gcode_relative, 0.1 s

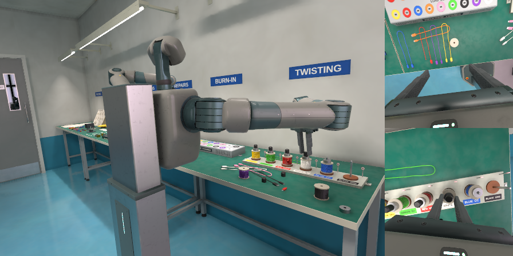R 706 -310 110, 14 -4 -99, -31 -95 0, 34. L 430 448 283, 0 0 -100, 0 -100 0, 128. Base. Camera -482 -752 456, 66 73 -16, 73 -68 -6

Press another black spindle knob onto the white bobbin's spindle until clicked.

T1 G91 G1 X-0.5 Y-0.1 Z1.4
